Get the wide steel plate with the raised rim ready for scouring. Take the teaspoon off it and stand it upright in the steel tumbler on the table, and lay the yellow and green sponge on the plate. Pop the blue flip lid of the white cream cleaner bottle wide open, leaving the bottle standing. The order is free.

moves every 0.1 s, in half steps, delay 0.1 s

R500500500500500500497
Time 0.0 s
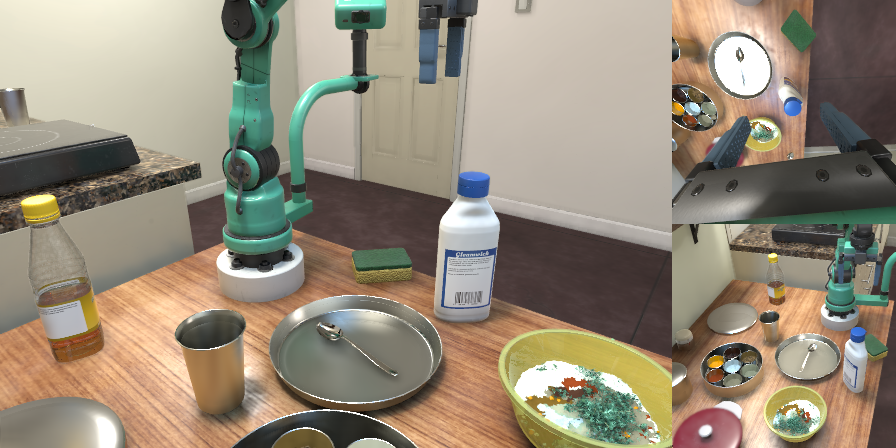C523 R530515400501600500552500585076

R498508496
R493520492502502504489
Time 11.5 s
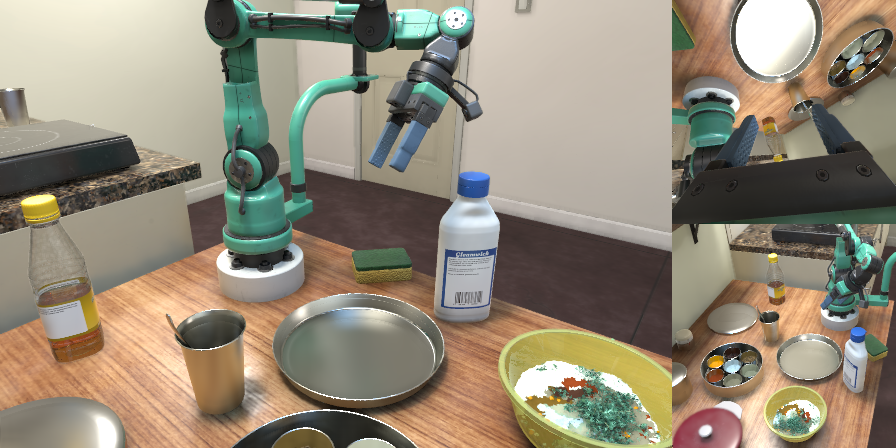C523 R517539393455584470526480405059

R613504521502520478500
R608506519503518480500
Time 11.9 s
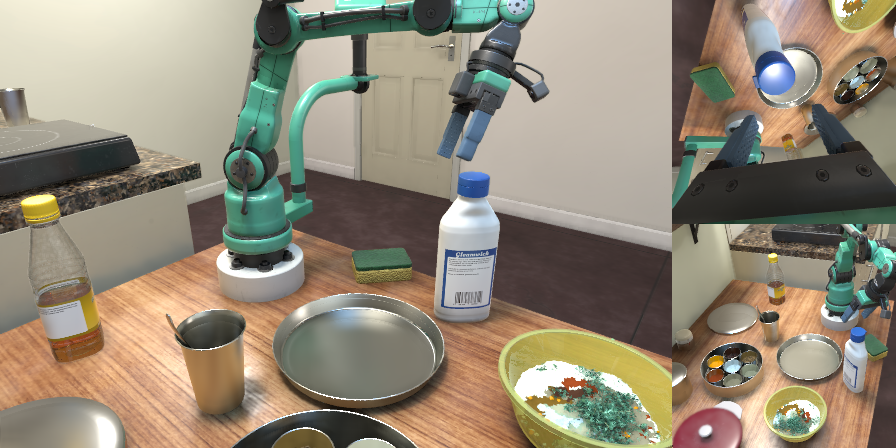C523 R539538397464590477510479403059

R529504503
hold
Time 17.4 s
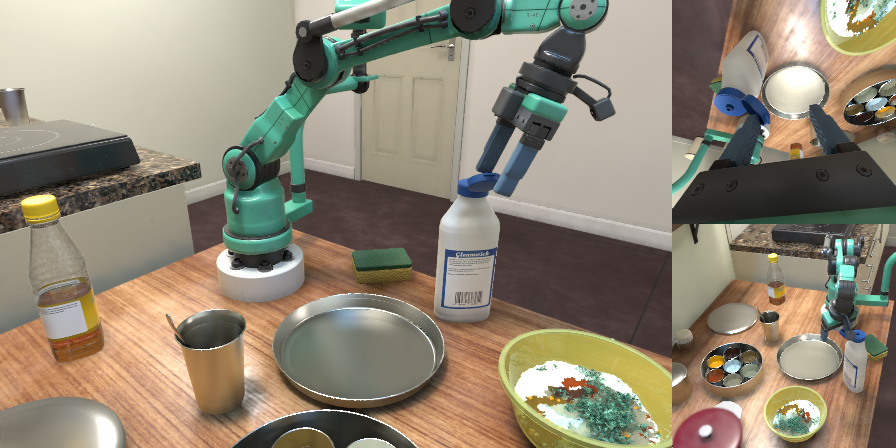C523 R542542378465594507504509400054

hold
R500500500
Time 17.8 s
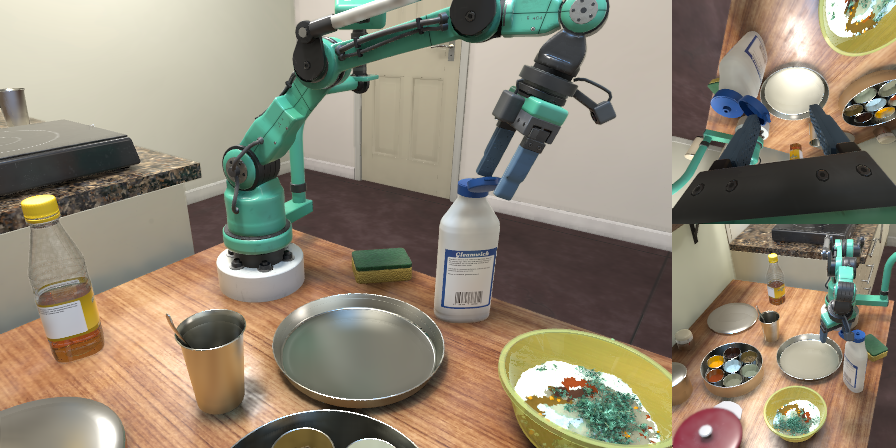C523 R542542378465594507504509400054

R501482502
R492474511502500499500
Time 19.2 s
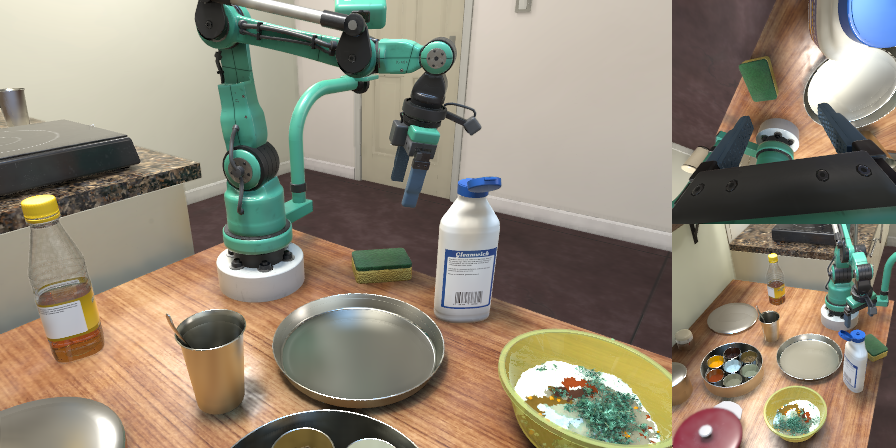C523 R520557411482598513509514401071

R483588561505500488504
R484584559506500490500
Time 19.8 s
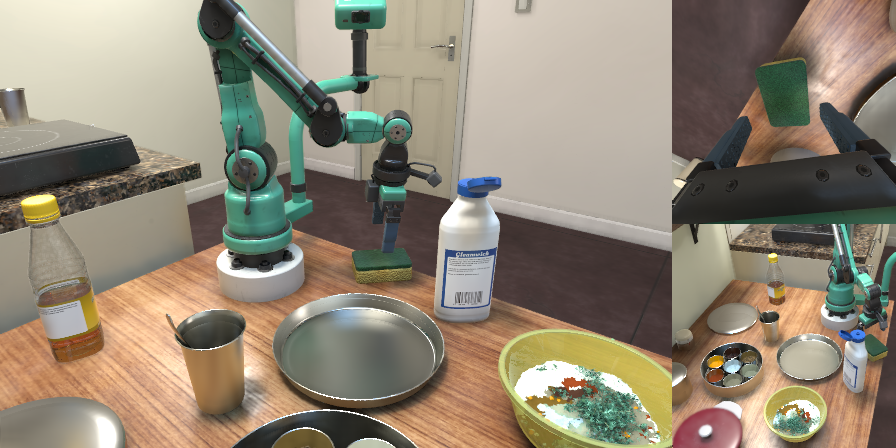C523 R515582429492598516512517402075

R498508505
hold
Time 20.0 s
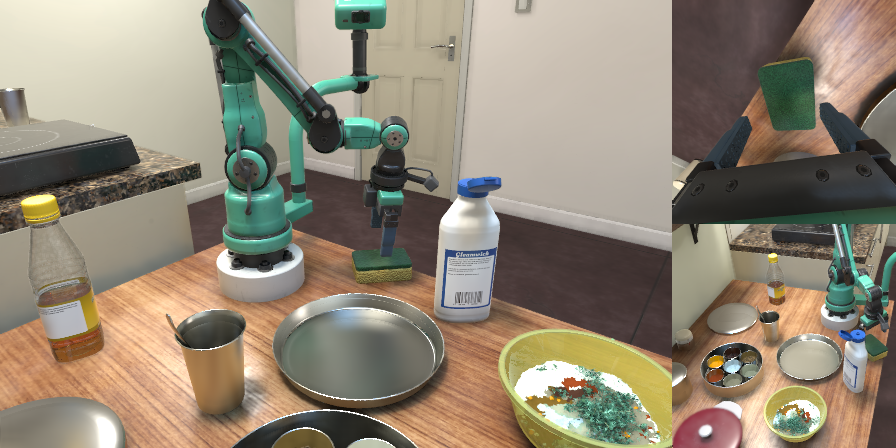C523 R515583429493598516512517402075

hold
R502510499
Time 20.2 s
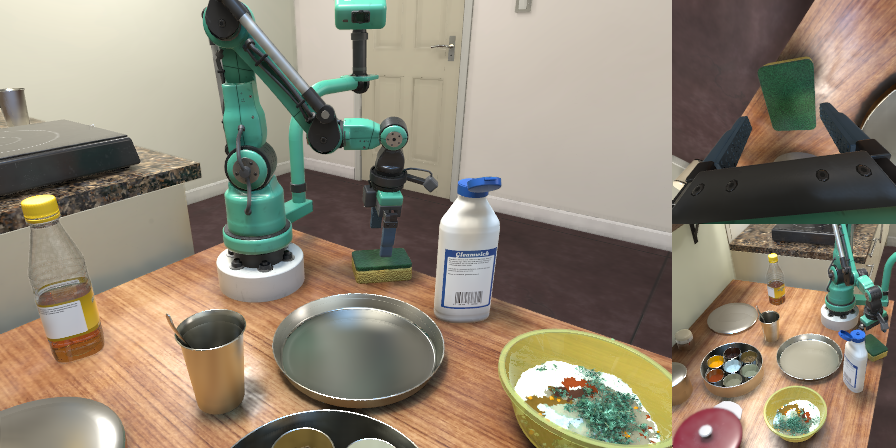C523 R515583429493598516512517402075

R501520497500502500500
R501530497
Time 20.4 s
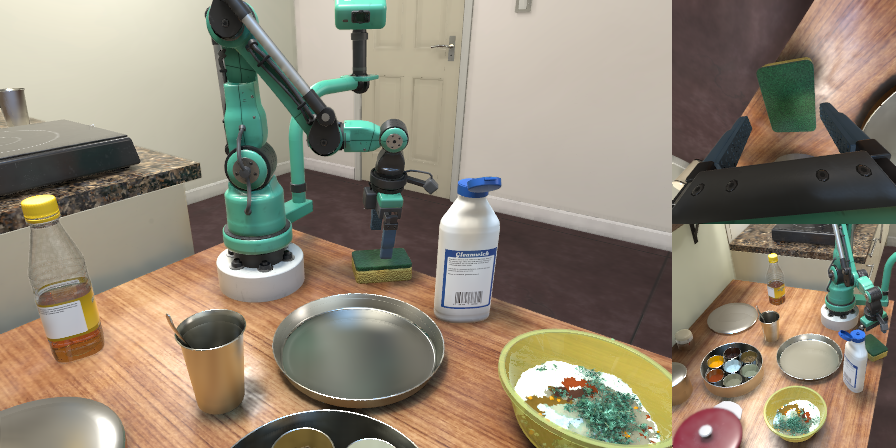C523 R515585429493598516511517402075

R501538497
R501540497
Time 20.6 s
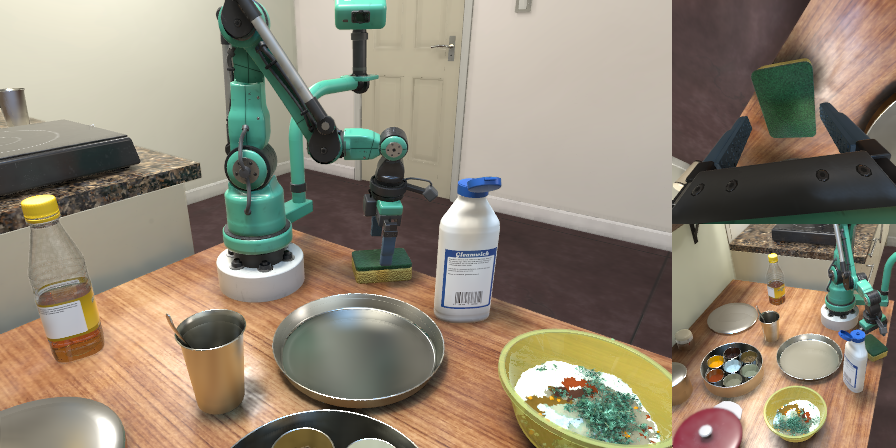C523 R515589429493598516511517402075

R500536500500500500497
R500526500
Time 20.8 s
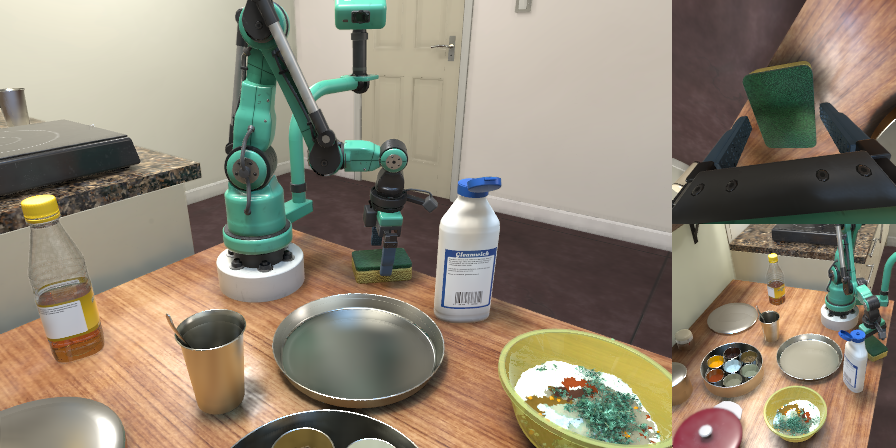C523 R515593429493598516511517402075

R500518500
R500510500
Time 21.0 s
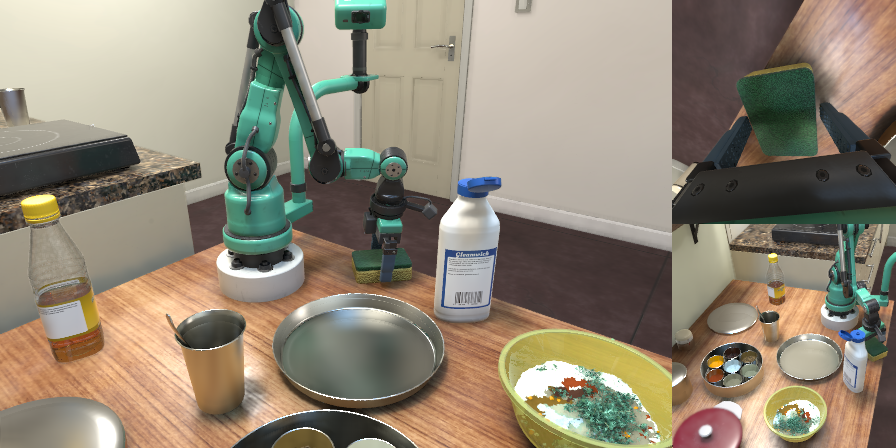C523 R515595429493598516511517402074

hold
R500500500500500500497
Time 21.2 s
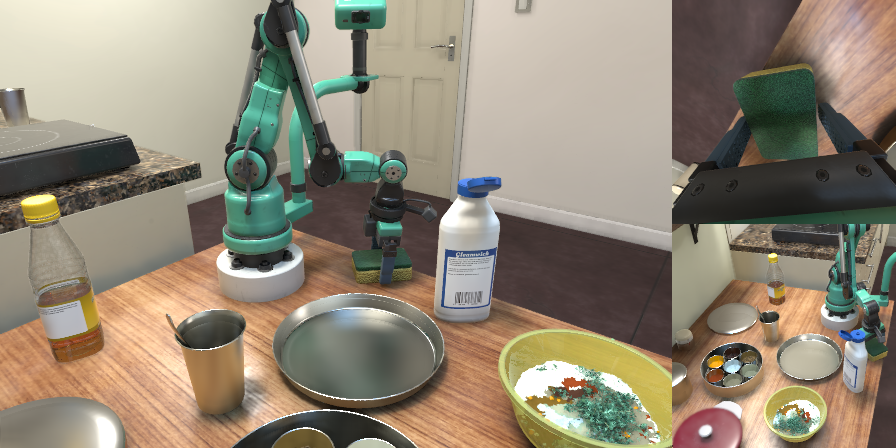C523 R515595429493598516511517402072

hold
R500500500500500500497
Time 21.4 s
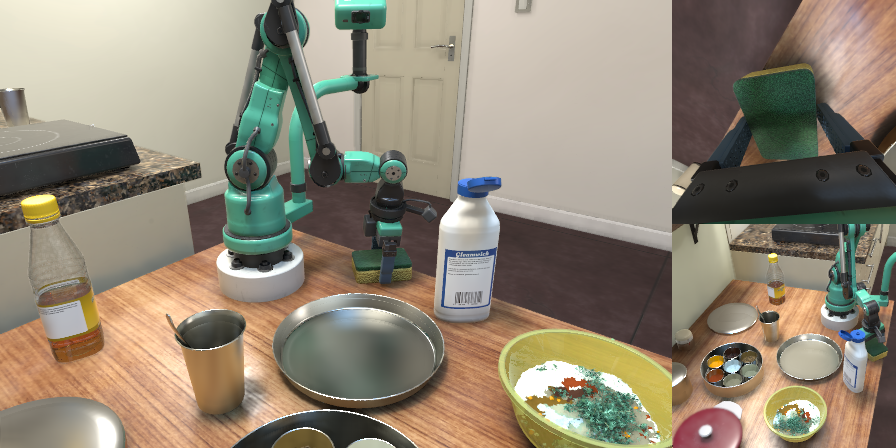C523 R515595429493598516511517402069

hold
R500500500500500500497
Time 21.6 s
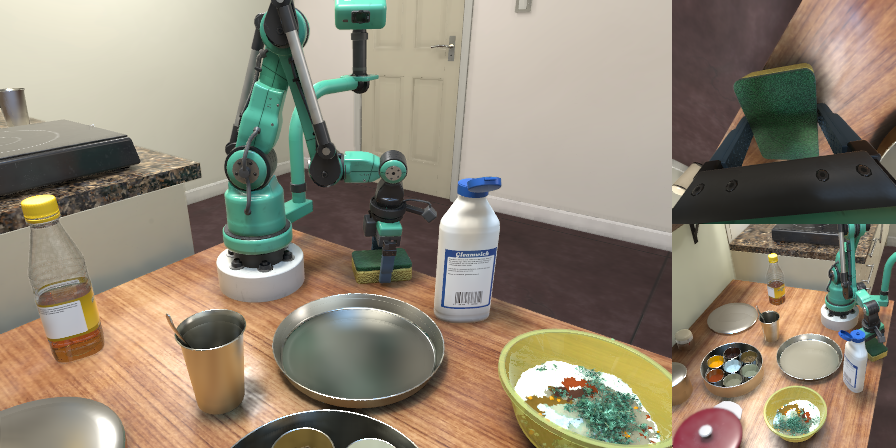C523 R515595429493598516511517402066

hold
R500500500500500500497
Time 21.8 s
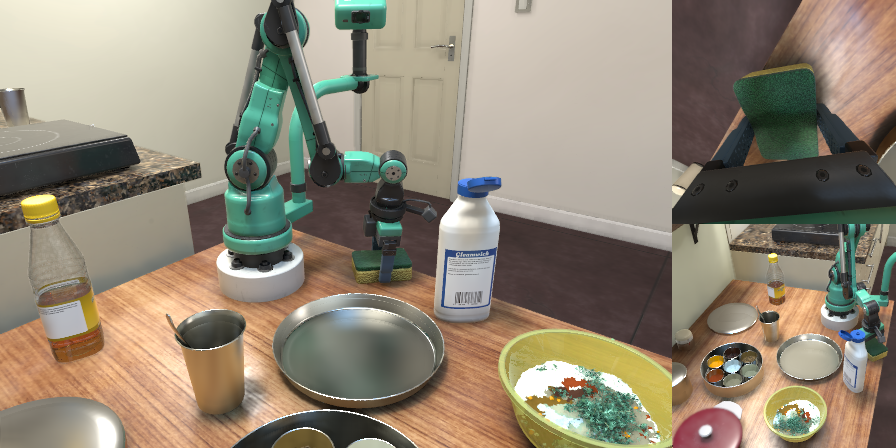C523 R515595429493598516511517402064

R500498500
R500488500500500500497
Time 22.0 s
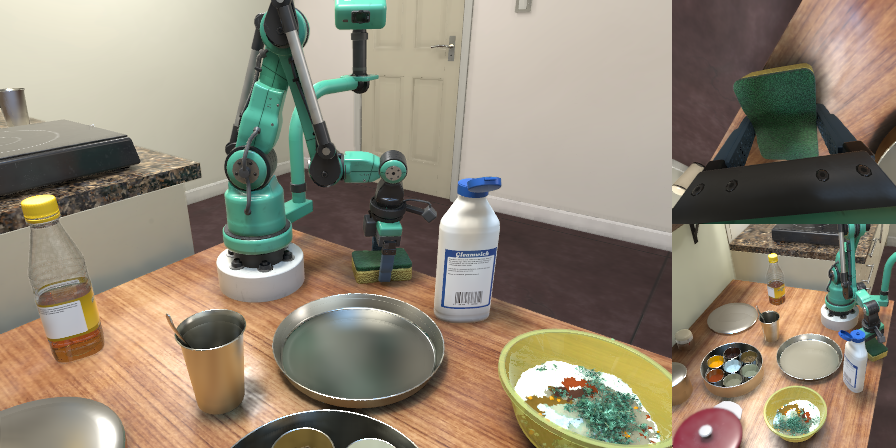C523 R515595429493598516511517402061

R499476498
R495462491500504500497
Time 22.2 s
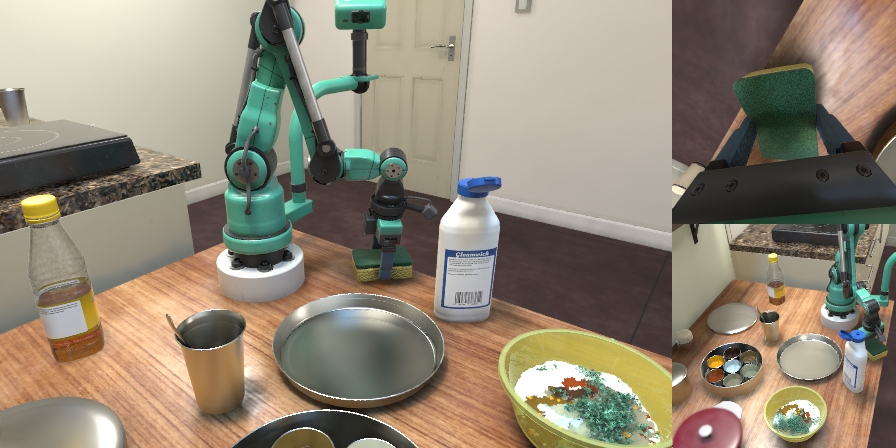C523 R515593429493598516511517402059

R487452480500508500500
R471456459500512500497
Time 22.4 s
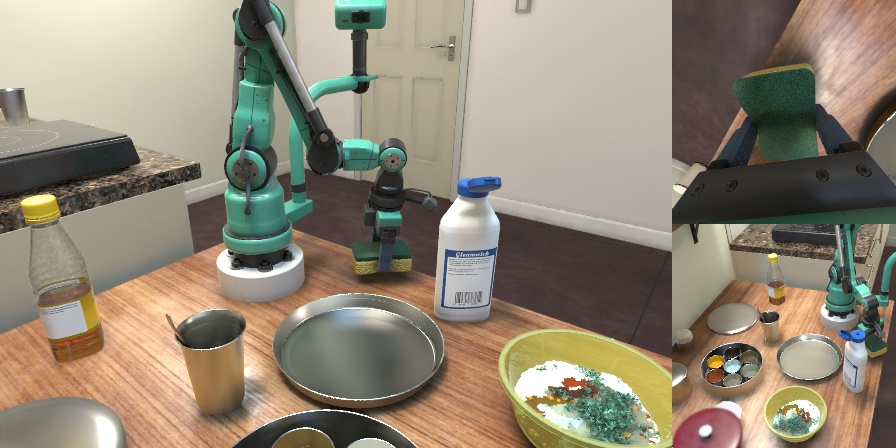C523 R514587427493598517508517402057

R458466439500518500500
R450478425500524500497
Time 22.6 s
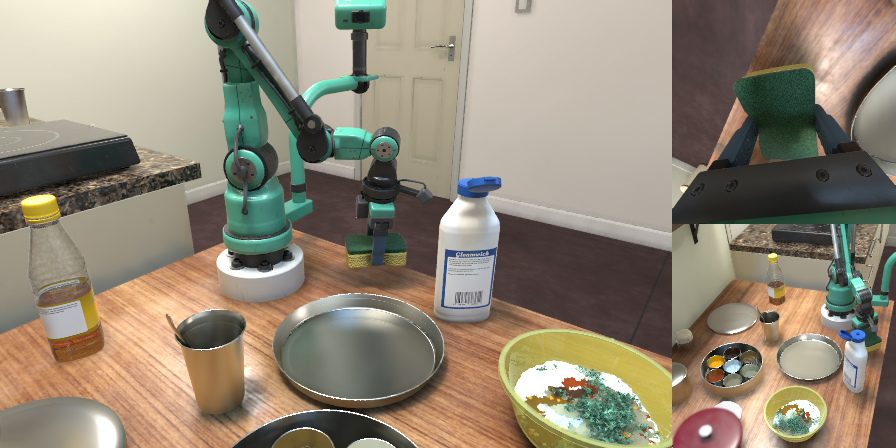C523 R510584421494598517502517402055

R447484415500528500500
R457492407500528500497
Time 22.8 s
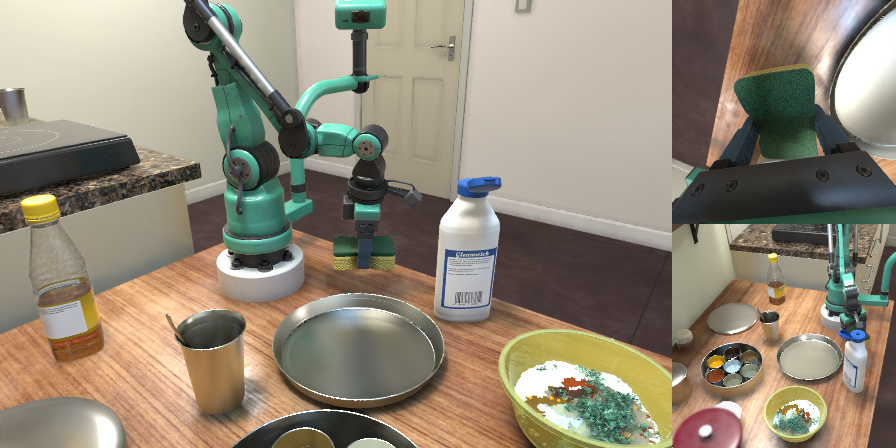C523 R504582412496598518493518402054

R473498403500526500500
R490504398498526501497
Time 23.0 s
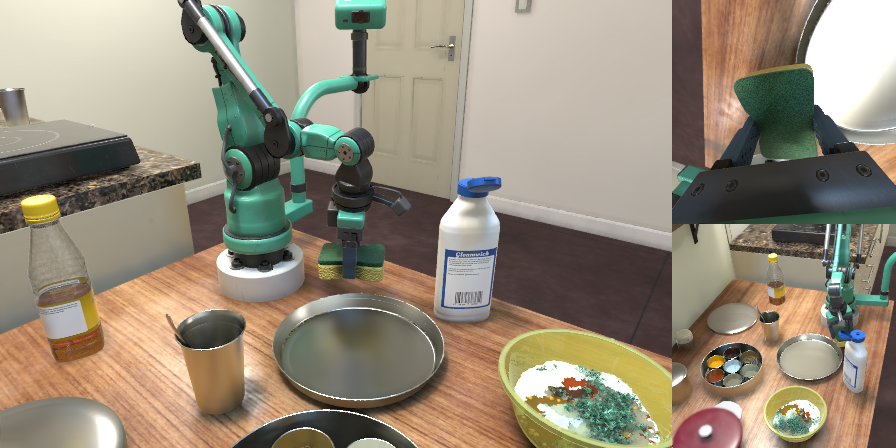C523 R501581402498598519483518403052

R502508394498526501500
R507512399498526501497
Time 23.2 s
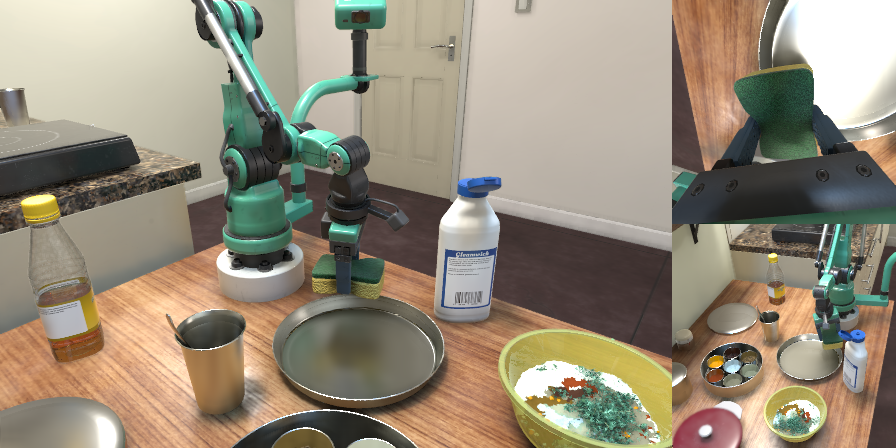C523 R501582391500598519474518405051

R508512405498524501500
R507510425498518501497
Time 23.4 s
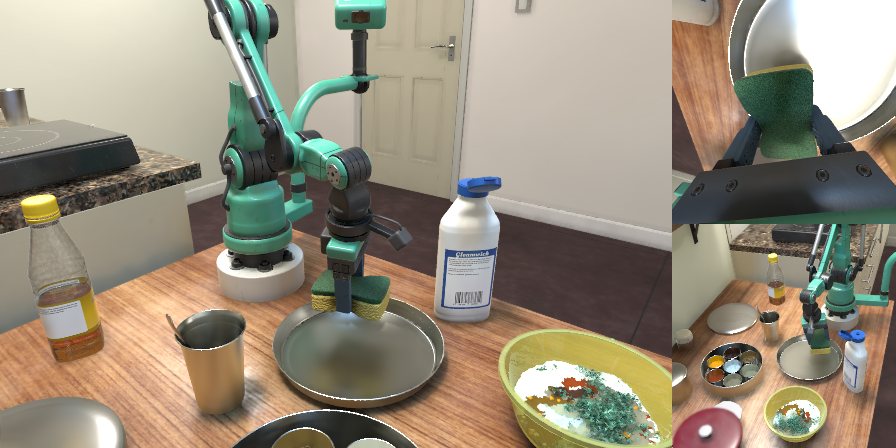C523 R502583381501598518465518408050

R505506454500512500500
R502504478500506500497
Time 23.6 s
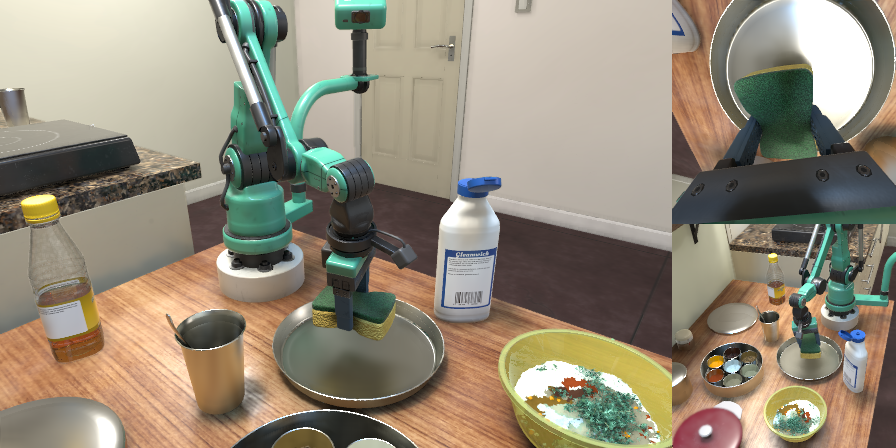C523 R502584376502598518461518410048

hold
R501500497498500501497
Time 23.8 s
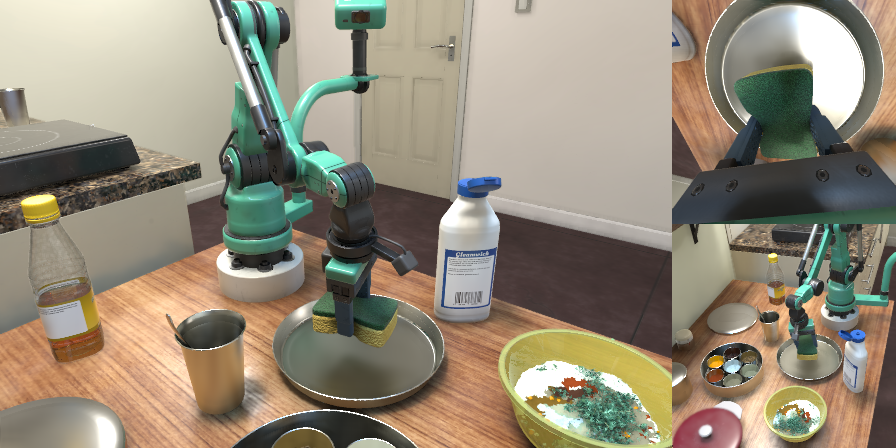C523 R502584375502598518460518410047

hold
R500502500
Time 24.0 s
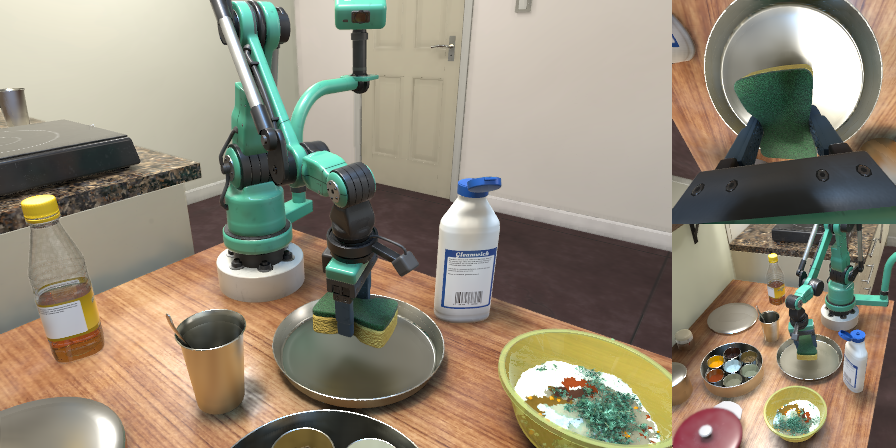C523 R502584374502598518460517410046

R501514502500500500497
R500528500
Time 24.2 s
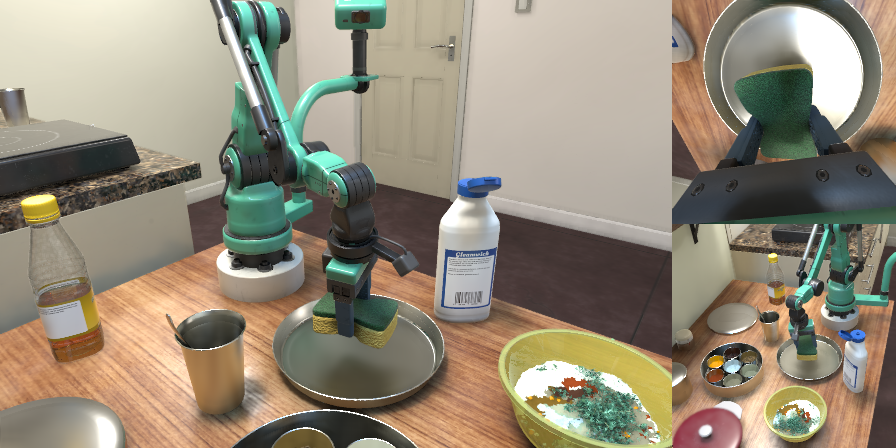C523 R502584375502598518460517410045

R500538500500500500497
R500540500
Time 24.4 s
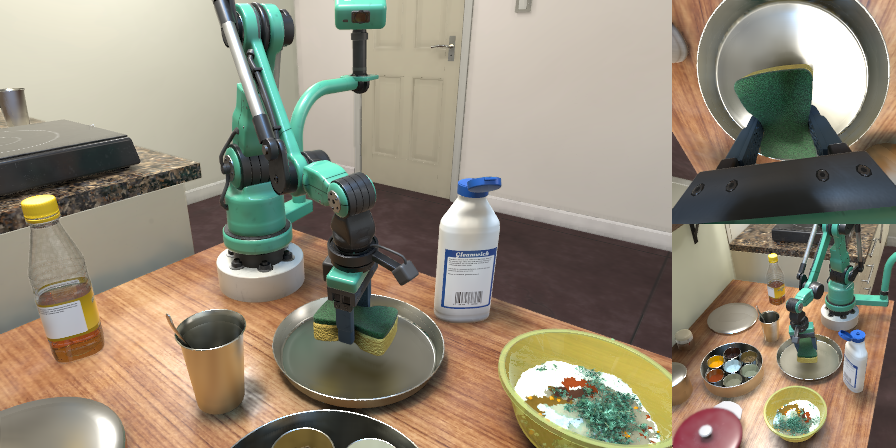C523 R502589375502598518460517410044

R500530500500500500497
R500522500500500500532
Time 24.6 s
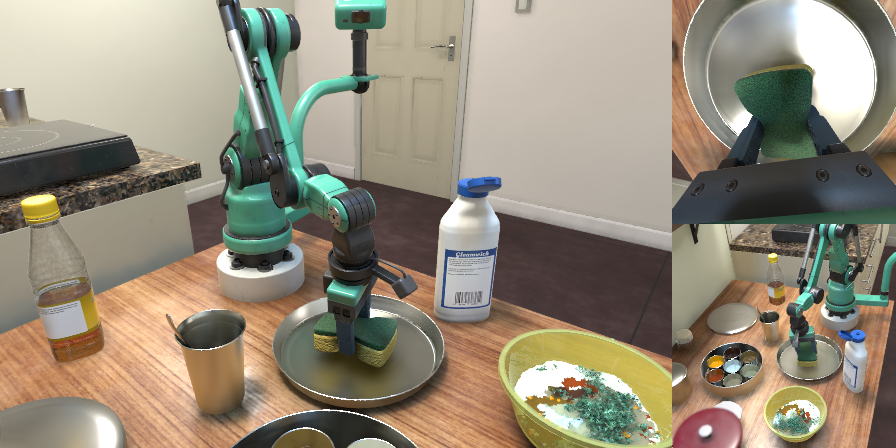C523 R502593375502598518460517410043

hold
hold
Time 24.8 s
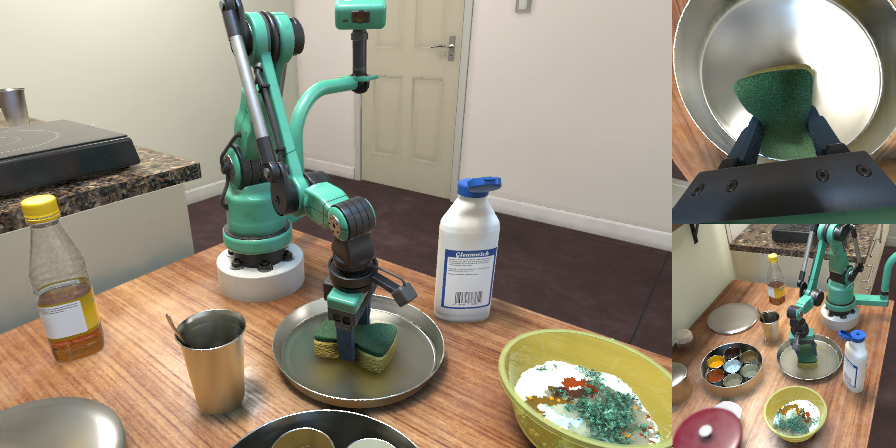C523 R502594375502598518460517410043

hold
hold
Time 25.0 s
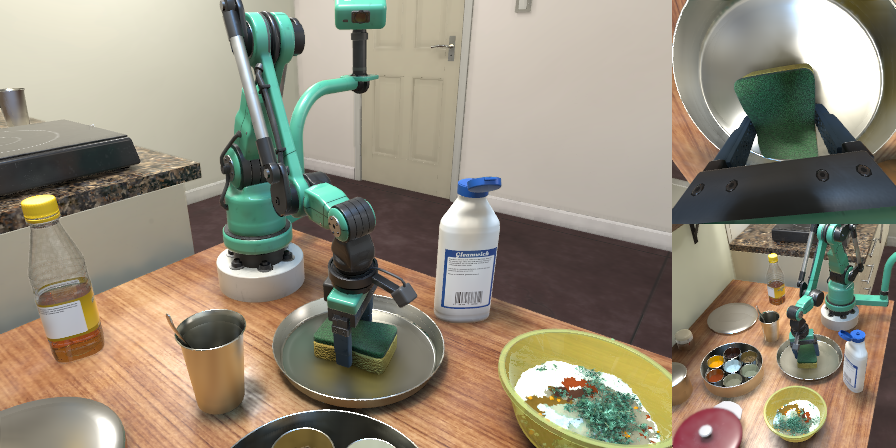C523 R502594375502598518460517410076

hold
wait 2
R500490500
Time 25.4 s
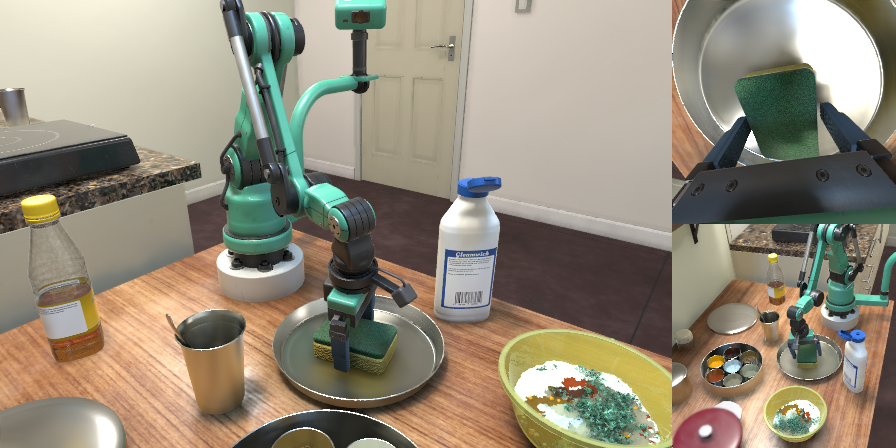C523 R502594375502598518460517410076

R500476500
R499454503
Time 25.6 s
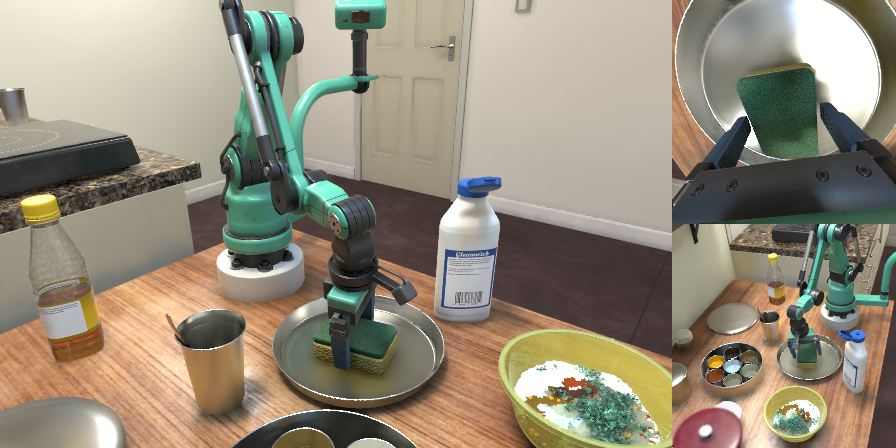C523 R502592375502598518460517410076

R497434504
R493420508
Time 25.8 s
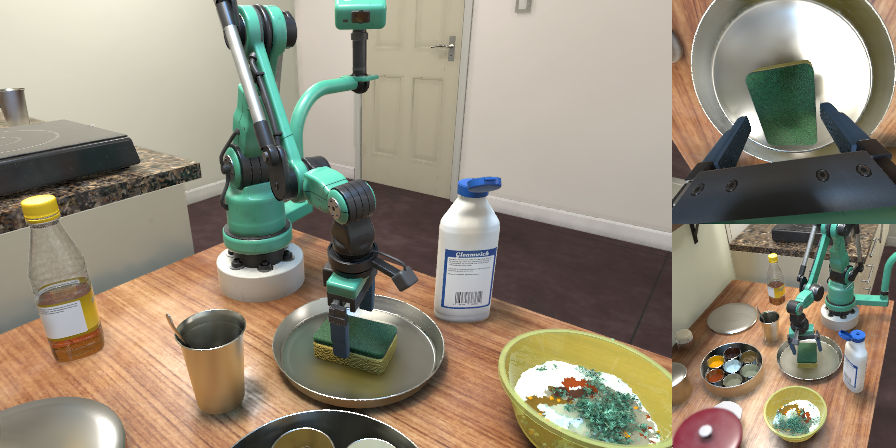C523 R502585375502598518460517410076

R488414516
R485412522
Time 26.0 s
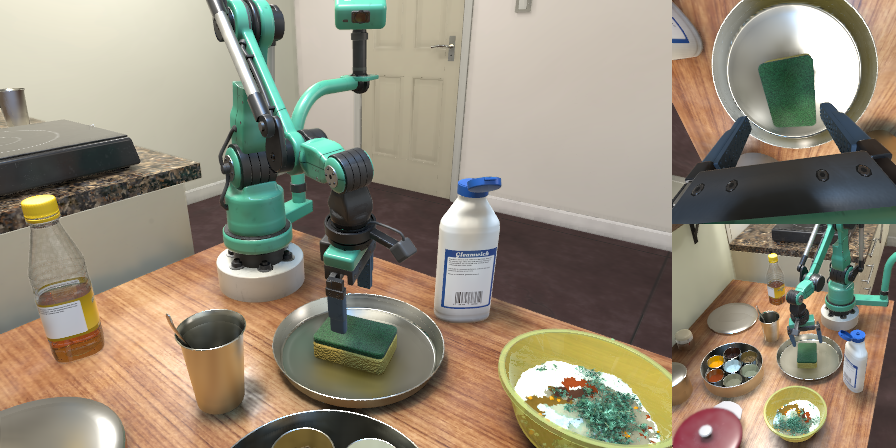C523 R501576376502598518460517410076

R483418523
R485438519
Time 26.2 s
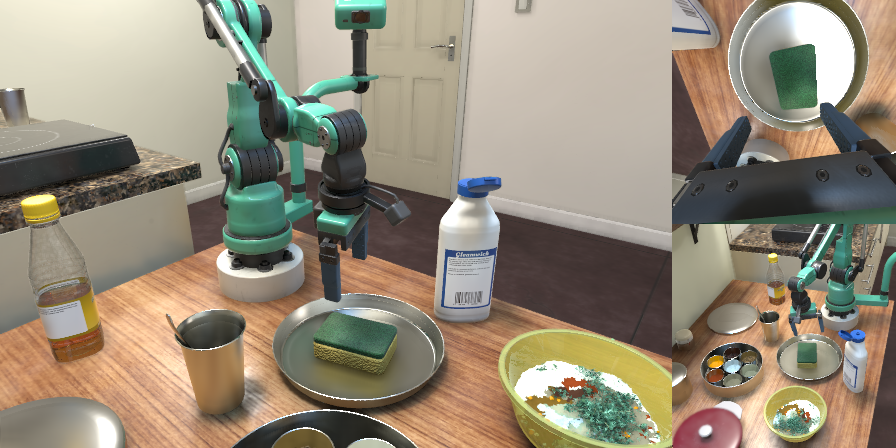C523 R499567379502598518460517410076

R489460513
R497482506
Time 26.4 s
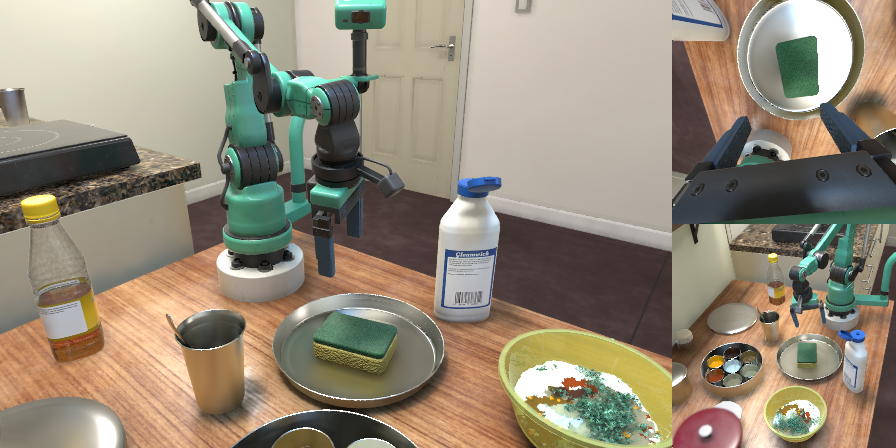C523 R498562380502598518460517410076

R499494503
hold
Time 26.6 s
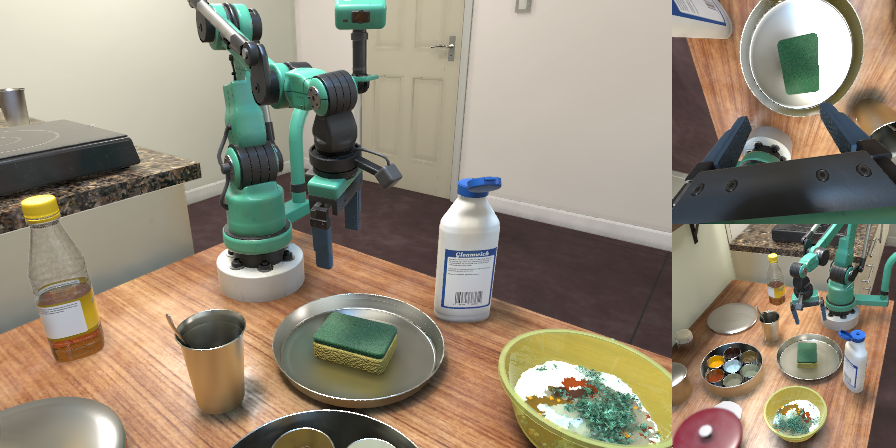C523 R498561381502598518460517410076

hold
hold
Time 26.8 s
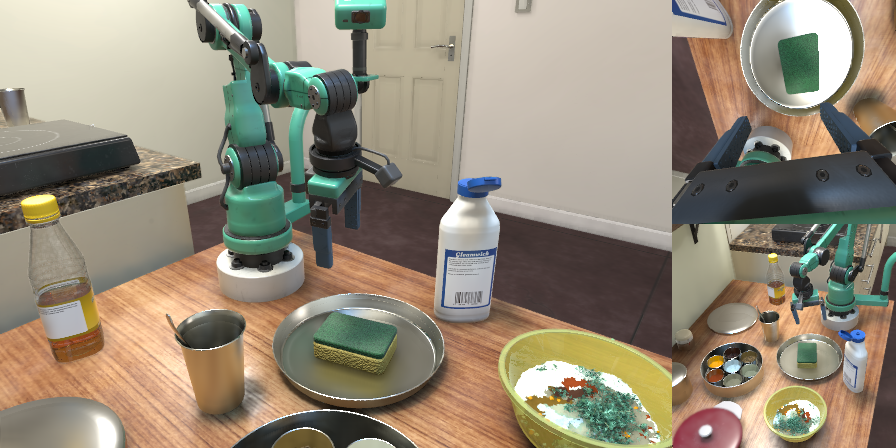C523 R498561381502598518460517410076

hold
hold
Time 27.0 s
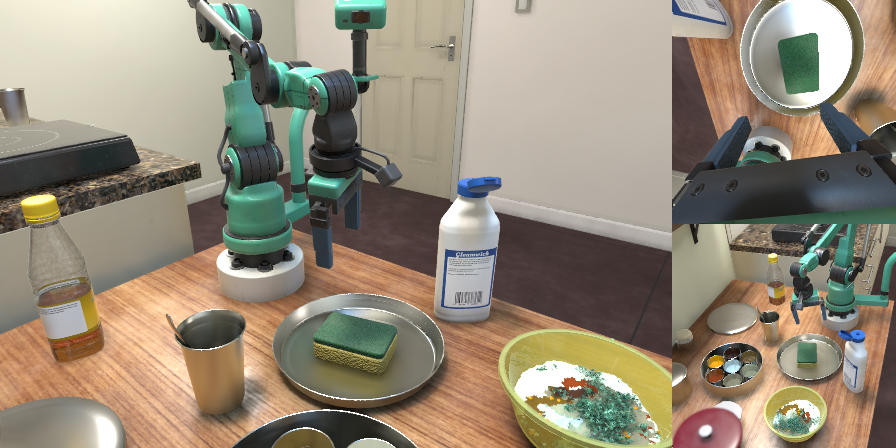C523 R498561381502598518460517410076

hold
hold
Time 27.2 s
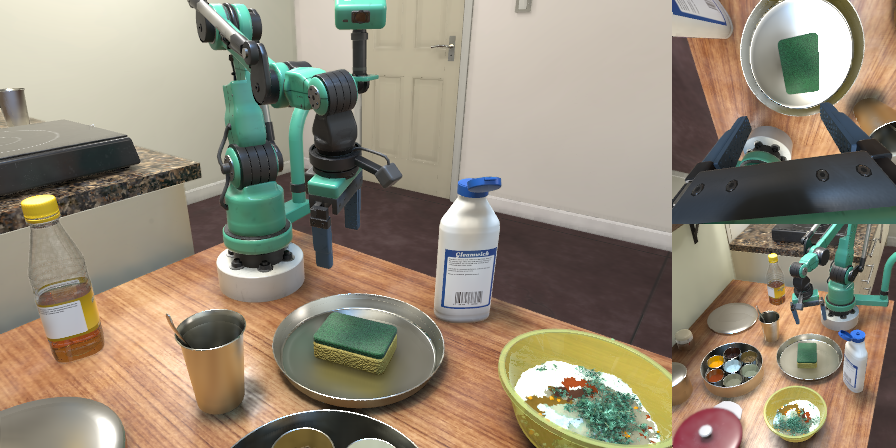C523 R498561381502598518460517410076

hold
hold
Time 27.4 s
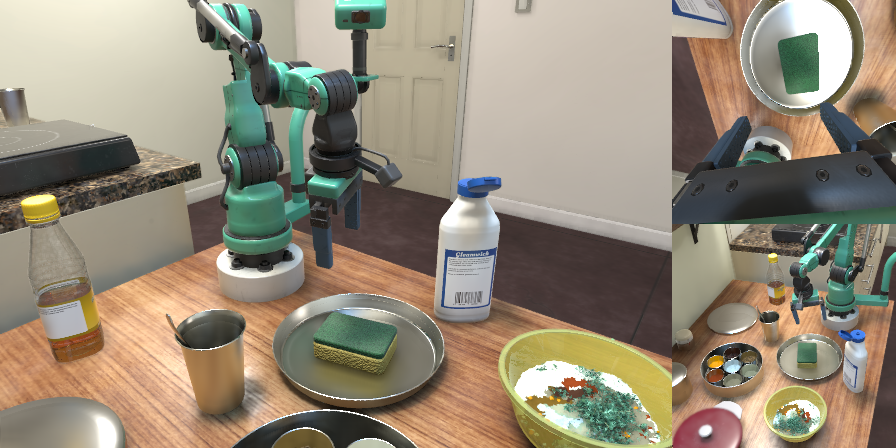C523 R498561381502598518460517410076

done
